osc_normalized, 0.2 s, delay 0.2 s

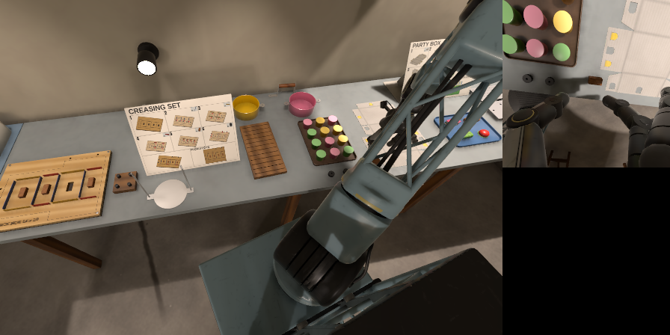R 347 -575 149, 1 -2 -100, -17 -99 2, 59, tips 0 -43 176, 30 124 157, 0 40 178, -30 124 157. Base. Head -25 56. Camera 4 173 922, 50 -23 -83, -42 -91 0

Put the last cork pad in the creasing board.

[-0.006, -0.037, -0.036, 0.000, 0.000, 0.000, 0.22, 0.000, 0.000, 0.000, 0.000, 0.000, 0.000, 0.000, 0.000, 0.000, 0.000, 0.000, 0.000, 0.000, 0.000, 0.000, 0.000, 0.000]
